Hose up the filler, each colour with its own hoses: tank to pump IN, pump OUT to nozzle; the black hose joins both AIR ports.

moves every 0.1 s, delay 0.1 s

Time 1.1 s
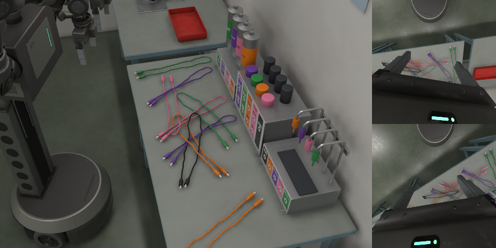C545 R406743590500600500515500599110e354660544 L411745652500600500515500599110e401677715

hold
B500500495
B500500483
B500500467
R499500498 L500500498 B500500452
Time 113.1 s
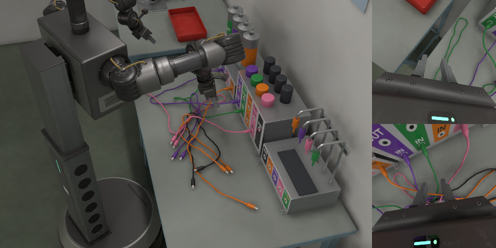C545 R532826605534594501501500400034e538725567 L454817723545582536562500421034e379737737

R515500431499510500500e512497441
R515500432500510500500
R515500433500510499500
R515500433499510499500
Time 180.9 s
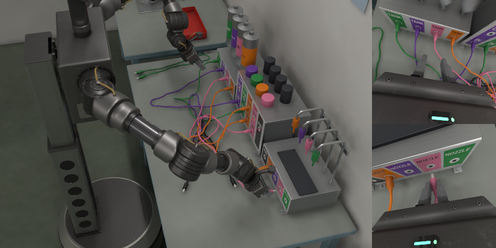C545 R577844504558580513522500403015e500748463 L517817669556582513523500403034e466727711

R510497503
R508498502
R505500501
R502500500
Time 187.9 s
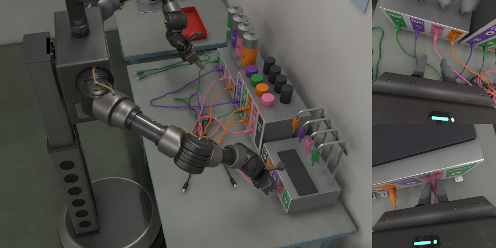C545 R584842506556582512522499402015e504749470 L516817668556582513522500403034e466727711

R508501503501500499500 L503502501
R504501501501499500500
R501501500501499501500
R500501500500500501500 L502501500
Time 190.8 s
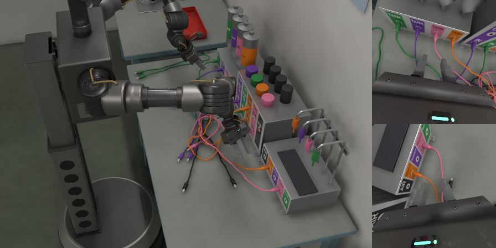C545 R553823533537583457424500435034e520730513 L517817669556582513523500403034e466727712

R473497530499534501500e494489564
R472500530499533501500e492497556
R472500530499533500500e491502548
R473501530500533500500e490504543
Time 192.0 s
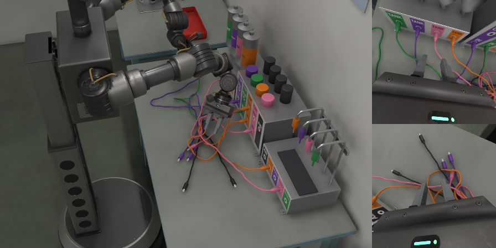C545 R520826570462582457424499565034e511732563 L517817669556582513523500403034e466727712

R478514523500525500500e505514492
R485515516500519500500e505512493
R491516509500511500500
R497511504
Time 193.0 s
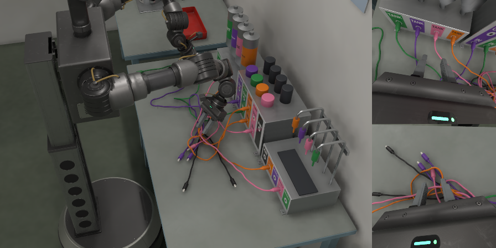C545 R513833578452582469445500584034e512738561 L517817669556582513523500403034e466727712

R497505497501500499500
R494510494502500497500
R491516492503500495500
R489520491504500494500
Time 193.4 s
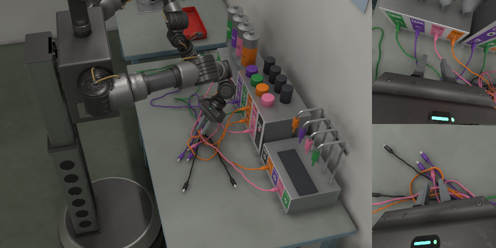C545 R512835577453583470445500584023e513739558 L517817669556582513523500403034e466727712

R488521490504500494500
R489521491504500495500
R489521492503500496500e504517477
R490519493503500497500
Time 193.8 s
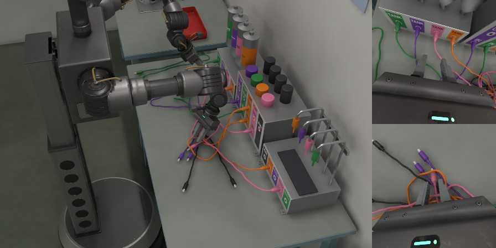C545 R507845573460588475445499584023e517744545 L517817669556582513523500403034e466727712

R492517494
R495513496
R496509497
R498504498
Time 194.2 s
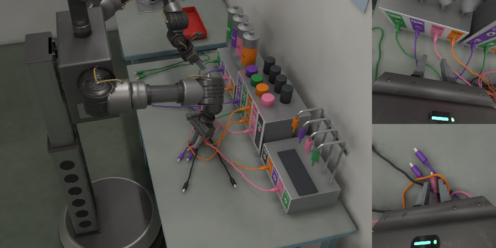C545 R504851571462590476445499584023e518748542 L517817669556582513523500403034e466727712

R498503498
hold
R499502498500500500477
hold
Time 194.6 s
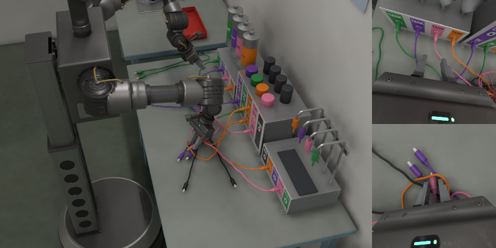C545 R504851571463590476445499584023e518749541 L517817669556582513523500403034e466727712

hold
hold
hold
hold
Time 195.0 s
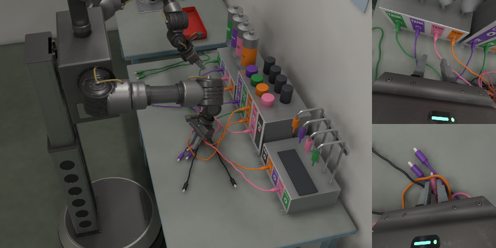C545 R504852570463590476445499584015e518749541 L517817669556582513523500403034e466727712

hold
hold
R505497504499500500500
R511490508
R515473510499498499500
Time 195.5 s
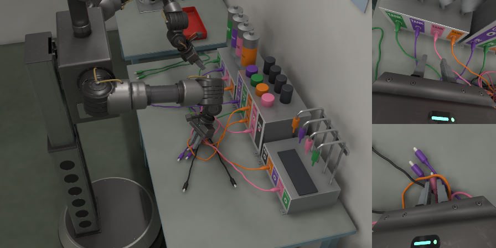C545 R506850572463589476445500584015e517748543 L517817669556582513523500403034e466727712

R515458509500493500500
R515458506499484501500
R515469504499475501500
R515479504499470501500
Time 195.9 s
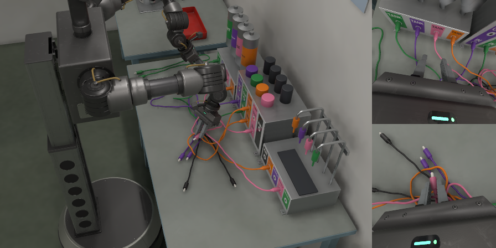C545 R512836574468589468429500571015e516736550 L517817669556582513523500403034e466727712

R516485504498469501500e487478535
R516488504498469501500
R516488503498469500500
R515488503499469500500
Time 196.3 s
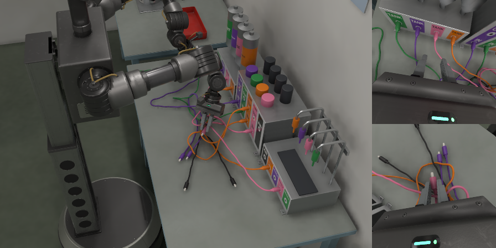C545 R518831575481588456408500540015e512730561 L517817669556582513523500403034e466727712

R515489503499468500500
R515489503499468500500
R515489504498468500500e494488507
R515489504498469500500
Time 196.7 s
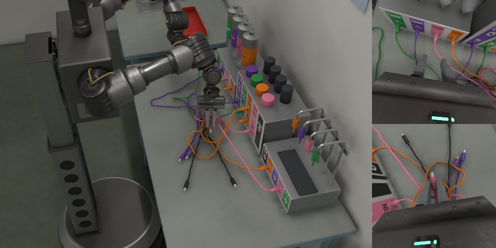C545 R524826576501587451400500497015e507724568 L517817669556582513523500403034e466727712

R515489504499469500500e498487499
R515489505499468499500e500486495
R514489505499468499500
R514489505499468499500
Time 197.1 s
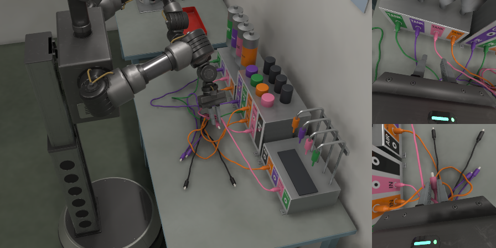C545 R530822577523585453410500456015e506720568 L517817669556582513523500403034e466727712

R514489505500468499500e506488484
R515489505500469499500e509490478
R515490504500468499500e512493472
R515490504500468499500
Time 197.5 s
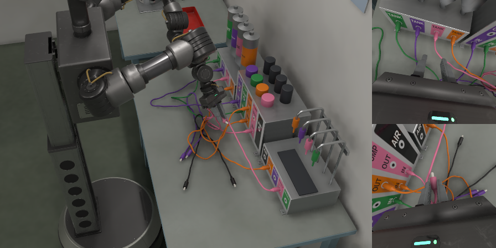C545 R536818578542584466437499422015e508715563 L517817669556582513523500403034e466727712

R515490504500469499500
R515491504500469499500e513496463
R516493504501469499500e518506450
R519494503501468498500e519513442
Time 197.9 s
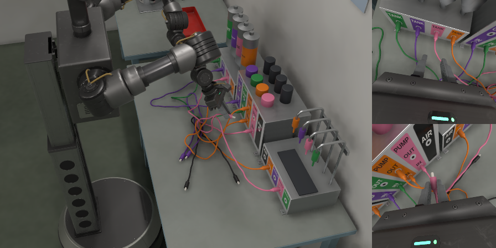C545 R542814580553583486477499403015e512711552 L517817669556582513523500403034e466727712

R521497502501469498500e515514443
R524504504500473498500e511516451
R525512506500479499500e509525461
R524520506500488499500e507531474
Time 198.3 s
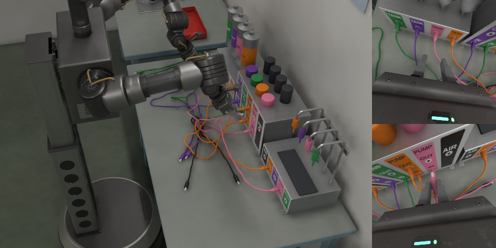C545 R551815581556582508516500401015e518717531 L517817669556582513523500403034e466727712

R520525505
R513522503
R507514502
R502506501
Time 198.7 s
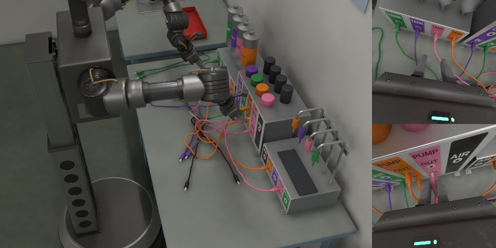C545 R559823583556582512522500403015e520727525 L517817669556582513523500403034e466727712

hold
hold
hold
R502499500
R505498500
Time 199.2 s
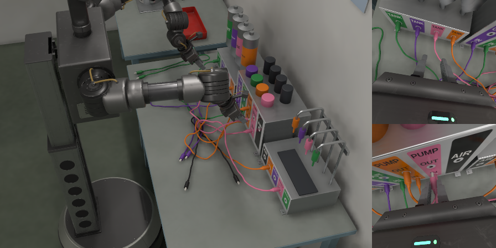C545 R559824583556582513522500403015e520729525 L517817669556582513523500403034e466727712

R507497500
R507499501
R508499502
R509500502
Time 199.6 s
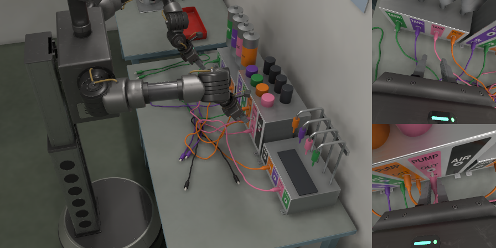C545 R561823583556582512522500403015e520728525 L517817669556582513523500403034e466727712

R509500502
R510500501
R509500501
hold
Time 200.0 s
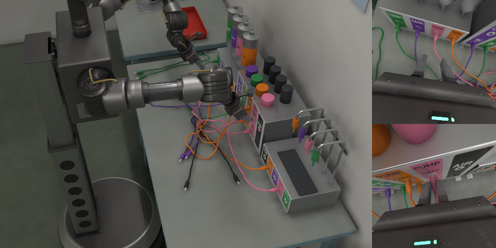C545 R564823584555582513523500403015e520729526 L517817669556582513523500403034e466727712

hold
R509500501501500498500
R513500501501500497500
R516500501501500496500
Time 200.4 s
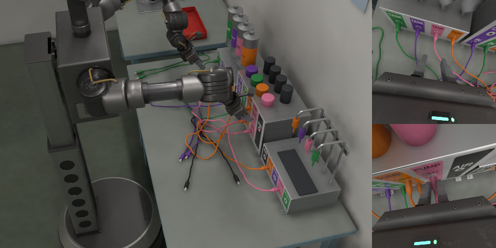C545 R564823584555582513523500403015e520729525 L517817669556582513523500403034e466727712

R518500502
R517500502501501496500
R513500501501501496500
R510500500501501497500
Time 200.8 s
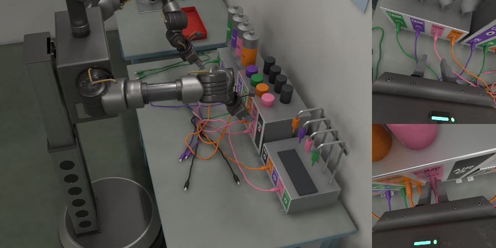C545 R566823585556582513523500403015e520730526 L516817669556582513523500403034e466727712

R506500500500501498500
R501500500500501499500
R498500500500500500500
R497500500
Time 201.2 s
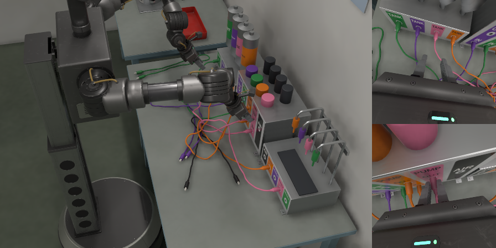C545 R566823585556582513523500403015e520730526 L517817669556582513523500403034e466727712

hold
R497500500500500501500
hold
hold
hold
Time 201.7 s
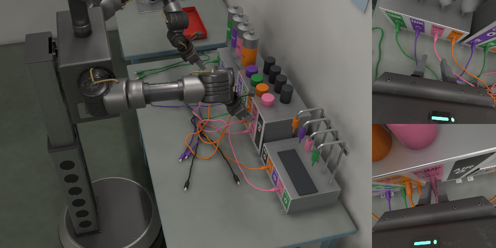C545 R565823585556582513523500403015e520730525 L517817669556582513523500403034e466727712

R499499500500500500500
hold
hold
hold
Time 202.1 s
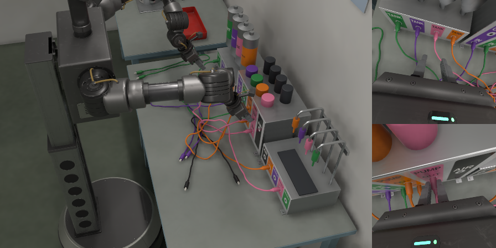C545 R565823585556582513523500403015e520730525 L517817669556582513523500403034e466727712

R500500500
hold
hold
hold
R500500500500500500515
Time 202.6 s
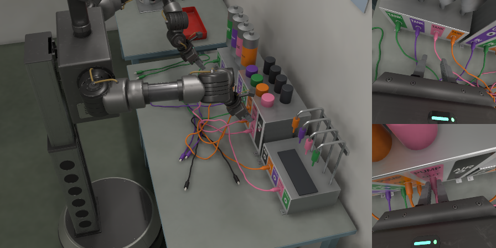C545 R565823585556582513523500403015e520730525 L517817669556582513523500403034e466727712

hold
hold
hold
R499498500 L500500499500501500500
R495494499 L499500493500504500500
